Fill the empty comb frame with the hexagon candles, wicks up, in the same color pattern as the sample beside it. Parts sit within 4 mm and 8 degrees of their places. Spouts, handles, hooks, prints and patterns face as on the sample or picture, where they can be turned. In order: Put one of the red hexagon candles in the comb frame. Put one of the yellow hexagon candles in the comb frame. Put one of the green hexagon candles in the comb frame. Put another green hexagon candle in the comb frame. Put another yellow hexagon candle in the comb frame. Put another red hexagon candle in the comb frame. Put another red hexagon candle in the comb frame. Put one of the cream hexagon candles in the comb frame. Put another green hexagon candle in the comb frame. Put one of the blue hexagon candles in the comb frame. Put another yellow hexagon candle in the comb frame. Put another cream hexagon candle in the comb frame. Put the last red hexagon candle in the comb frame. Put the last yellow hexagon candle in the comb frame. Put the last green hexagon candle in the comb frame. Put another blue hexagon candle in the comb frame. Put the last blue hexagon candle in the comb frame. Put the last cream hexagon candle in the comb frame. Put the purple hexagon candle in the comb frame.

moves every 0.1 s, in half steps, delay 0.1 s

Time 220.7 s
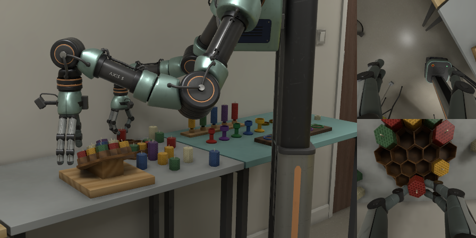C513 R441636788500600500425500434029t500477645i512523647m488522646e516562764 L435594566500600500503500600126t500575645i512426647m488426647e511560565

R502498500
hold
R502498500500504500500
R502500500500516500500
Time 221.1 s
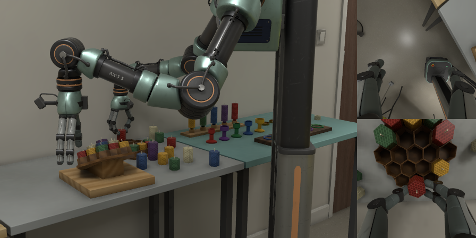C513 R441636788500600500425500434028t500477645i512523646m488522646e516562764 L435594566500600500503500600126t500575645i512426647m488426647e511560565

R502506500500520500500
R502514500500514500500
R504518500500508500500
R504520500
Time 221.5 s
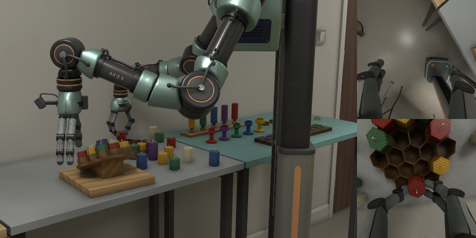C513 R441639788500600500418500443028t500477645i512523646m488522646e515562763 L435594566500600500503500600126t500575645i512426647m488426647e511560565

R502520502
R502520500
R502516500
R502508500
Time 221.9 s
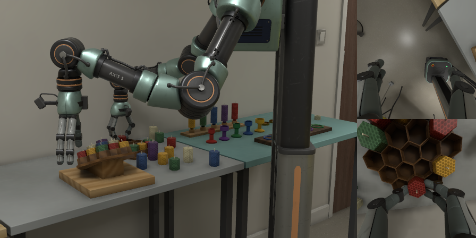C513 R441644789500600500418500443028t500477645i512523646m488522646e513561762 L435594566500600500503500600126t500575645i512426647m488426647e511560565

R502502500
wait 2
Rt500504499i500497499m500498500
R502498500t500499500i500499500m500499500
R502494500t500498500i500501500m500502500
R504488502t500497500i500503500m500503500
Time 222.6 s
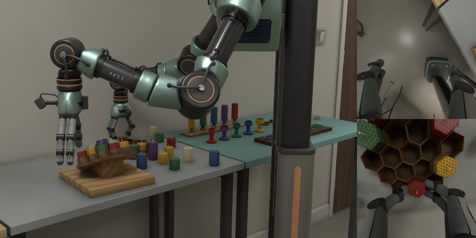C513 R441644789500600500418500443029t500476645i512523646m488522646e512561762 L435594566500600500503500600126t500575645i512426647m488426647e511560565

R509472509500502500500t500497500i500504500m500504500
R517456521500504500500t500495500i500506500m500506500
R535452542500508500500
R550460561500510500500t500497500
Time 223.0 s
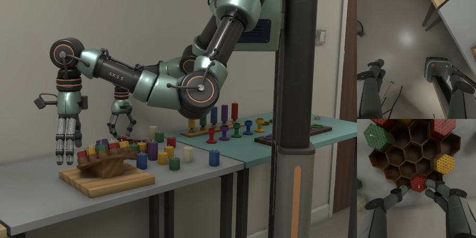C513 R442640790500600500417500444036t500473645i512526647m488525646e516561765 L435594566500600500503500600126t500575645i512426647m488426647e511560565

R564474578500514500500t500498500m500502500
R570486587498516500500
R570496587498516500500
R570498589500516500500
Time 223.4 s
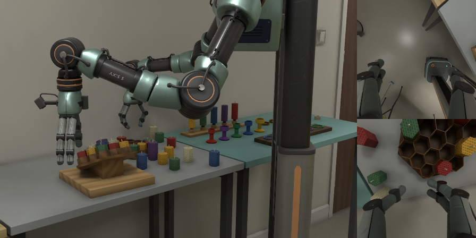C513 R453633804500600500413500451043t500469645i512530647m488529646e526557776 L435594566500600500503500600126t500575645i512426647m488426647e511560565

R568498583500516500500
R563498576500514500500
R548502557500510500500
R531506536502506500500
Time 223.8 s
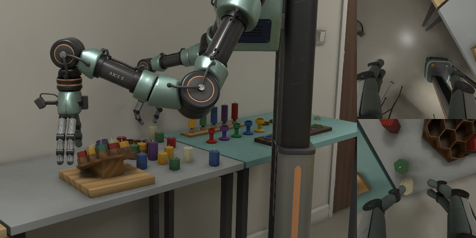C513 R468633824500600499407500463044t500469645i512530647m488530646e533550785 L435594566500600500503500600126t500575645i512426647m488426647e511560565

R515506517502504500500
R506502504
hold
R502498498
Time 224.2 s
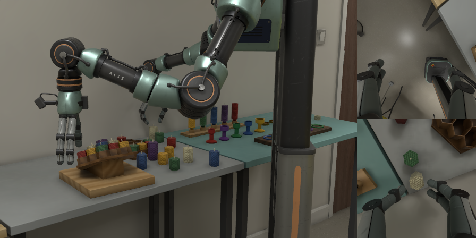C513 R472635829500600500406500466044t500469645i512530647m488530646e534549786 L435594566500600500503500600126t500575645i512426647m488426647e511560565

hold
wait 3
R502496498
R502496496
hold
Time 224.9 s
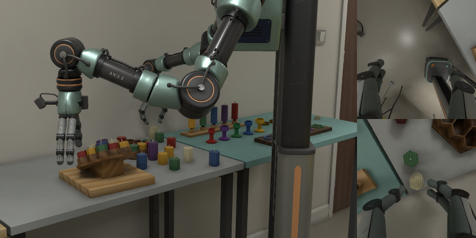C513 R472635829500600500406500466044t500469645i512530647m488530646e534549786 L435594566500600500503500600126t500575645i512426647m488426647e511560565

hold
hold
R504504498500496500500
R504512498500492500500
R502522498500492500500t500504500i500497500m500497500
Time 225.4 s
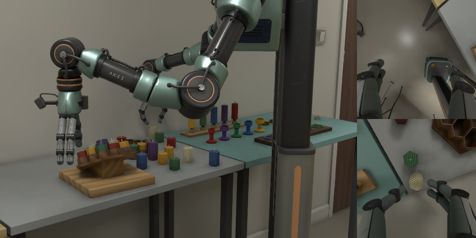C513 R472635828500600500406500465044t500469645i512530647m488530646e534549786 L435594566500600500503500600126t500575645i512426647m488426647e511560565

R502528498500492500500t500503500
R502526496t500505500i500495500m500496500
R502516498t500505500i500495500m500496500
R502508498t500505500i500495500m500496500
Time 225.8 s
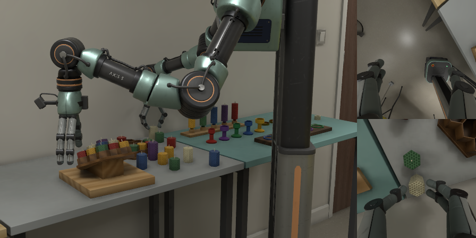C513 R472640828500600500408500460039t500472645i512528647m488528646e530551783 L435594566500600500503500600126t500575645i512426647m488426647e511560565

R502500500i500496500m500496500
R502494500t500507498i500494499m500495499
R502486500t500515494i500489496m500489496
R502470498t500519492i500486495m500486495
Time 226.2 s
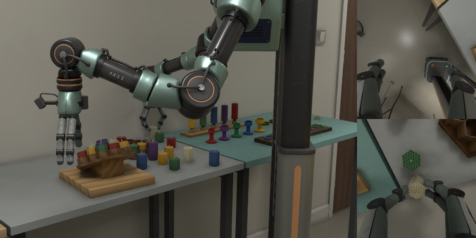C513 R472642828500600500408500460030t500476645i512523647m488524646e530551783 L435594566500600500503500600126t500575645i512426647m488426647e511560565

R499454490500498500500t500515494i500490496m500488496
R494444472500496500500t500514495i500491497m500486496
R489442451500494500500t500514496i500491498
R483452427500490500500
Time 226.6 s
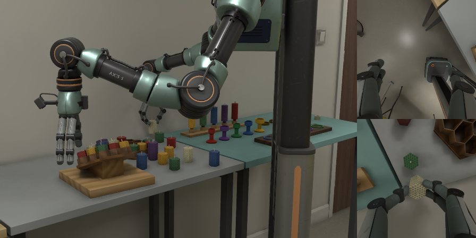C513 R471634826500600500409500459026t500479644i512520645m488524646e536549786 L435594566500600500503500600126t500575645i512426647m488426647e511560565

R475468407498486500500m500487497
R471482398498486500500t500513496i500492498m500488497
R471492398498486500500t500511496i500494498m500490497
R471496396500486500500t500509497i500495499m500491498
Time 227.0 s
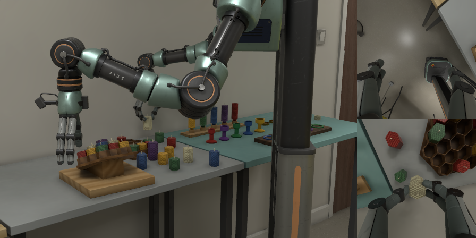C513 R466627808500600500413500451026t500479645i512520646m488524646e541550786 L435594566500600500503500600126t500575645i512426647m488426647e511560565

R471498396500486500500t500508498i500496499m500492498
R473498394500484500500t500507498
R473498396498484500500t500506498i500496499
R473496402498486502500t500506498i500497499m500493498
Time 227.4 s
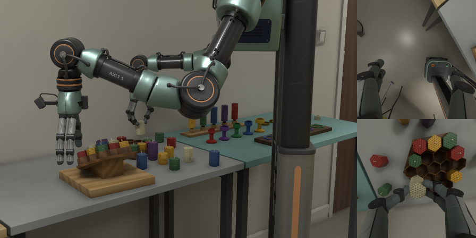C513 R460627786501600500419501442027t500478645i512521646m488524646e539560776 L435594566500600500503500600126t500575645i512426647m488426647e511560565

R476498415500488500500t500505498i500498499
R481504435500492500500
R489508461500494500500
R499506482t500507498i500497499
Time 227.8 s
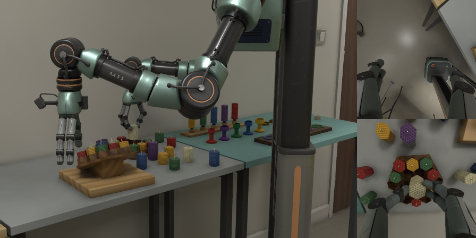C513 R455627768500600500424500435027t500478645i512521646m488524646e534568763 L435594566500600500503500600126t500575645i512426647m488426647e511560565

Rt500508498i500496499m500492498
Rt500509498m500491498
hold
Rt500508498
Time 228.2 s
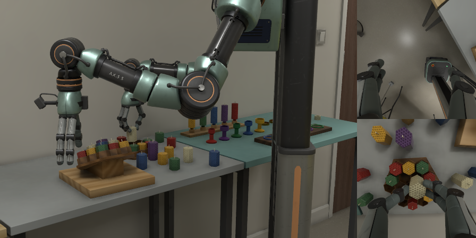C513 R454628766500600500425500434027t500478645i512521646m488524646e534569761 L435594566500600500503500600126t500575645i512426647m488426647e511560565

Rt500507498m500493498
Rt500505498i500497499m500494498
R502498500i500498500
Rt500504499i500499500
R502500502
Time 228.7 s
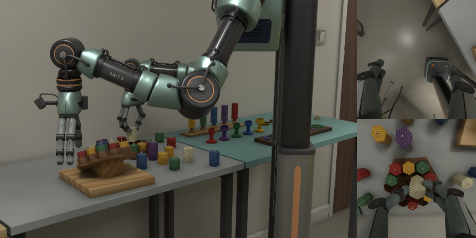C513 R454628766500600500425500434027t500478645i512521646m488524646e534569761 L435594566500600500503500600126t500575645i512426647m488426647e511560565

Rt500506498i500497499m500493498
Rt500507498m500492498
hold
hold
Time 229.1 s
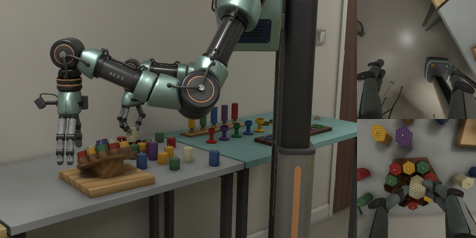C513 R454628766500600500425500434028t500478645i512521646m488524646e534569761 L435594566500600500503500600126t500575645i512426647m488426647e511560565

R504500498500492500500
R506504498500484500500
R506512498500484500500
R506518498500490502500
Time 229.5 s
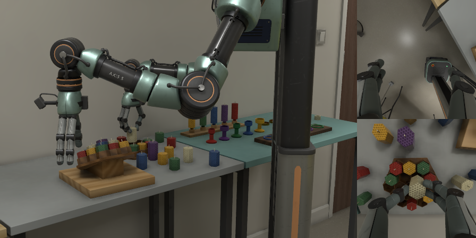C513 R455629766500600500429500430027t500478645i512521646m488524646e534569760 L435594566500600500503500600126t500575645i512426647m488426647e511560565

R504522500
R504524500
R502524500
R502526500
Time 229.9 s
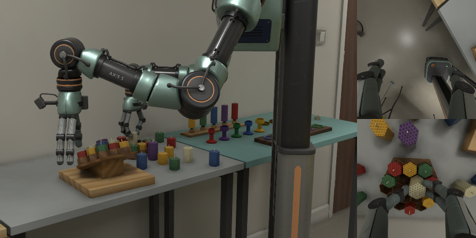C513 R455633766500600500432500427027t500478645i512521646m488524646e535570759 L435594566500600500503500600126t500575645i512426647m488426647e511560565

R502524500
R502520500
R502514500500500500500
R502508500
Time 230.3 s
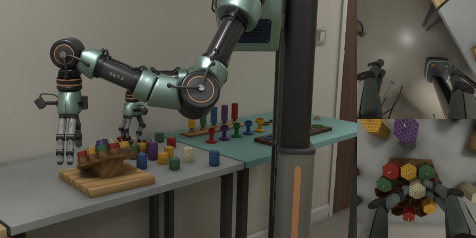C513 R455638766500600500432500427027t500478645i512521646m488524646e534571757 L435594566500600500503500600126t500575645i512426647m488426647e511560565

hold
hold
hold
R502500500t500505498i500498500m500495499
R502498500t500502500i500499500m500498500
